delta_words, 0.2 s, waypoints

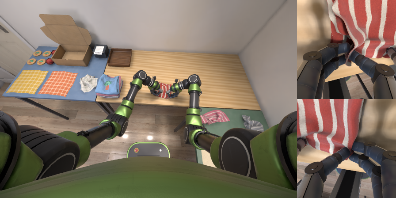R 171 797 435, -28 96 0, 96 28 -3, 0, tips 0 -2 145, 12 16 143, -12 10 148. L 71 798 455, 28 96 0, 94 -27 -20, 0, tips 0 8 144, 12 -3 145, -12 -2 145. Base. Head 0 63. Camera 829, 0 89 45, 100 0 0

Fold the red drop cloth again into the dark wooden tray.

R right 10 near 13 tipaway 0t500528480i500491497m500470485 L right 10 near 13 tipaway 0 open 1t500473483i500519489m500520488 B500500500
